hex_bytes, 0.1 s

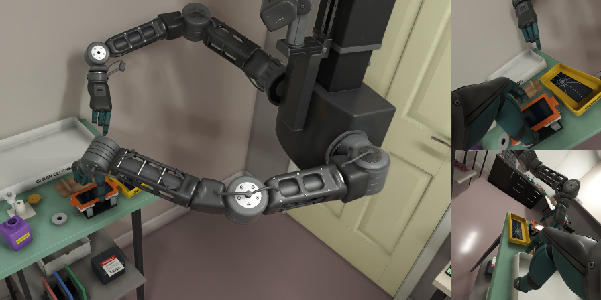R -318 813 1116, -11 99 -4, 33 0 -95, 39, tips 15 10 124, 15 84 126, 6 44 74, -10 40 66. L -289 843 855, 1 100 0, 67 0 -74, 69, tips 15 -5 124, 24 -89 126, 7 -89 125, -10 -40 65. Base. Camera 907, 6 62 78, 100 -9 0

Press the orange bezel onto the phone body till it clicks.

8008008008008008009888008008008008008008008008008008008008008008008047F77FC46E800800800800800800800800800800800800800800800
